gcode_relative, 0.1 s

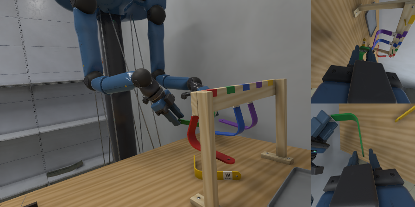R 444 -26 913, 20 57 -80, 29 -81 -51, 34. L 528 105 931, 77 -40 -50, 34 -40 85, 25. Base. Camera 978 -547 1078, -78 61 -12, 62 78 -9

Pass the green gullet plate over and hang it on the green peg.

T1 G91 G1 X-1.6 Y-6.1 Z7.0 A-0.5 B-0.2 C0.5 S33.9
T2 G91 G1 X2.6 Y-3.2 Z2.1 A1.1 B0.0 C-0.5 S0.0
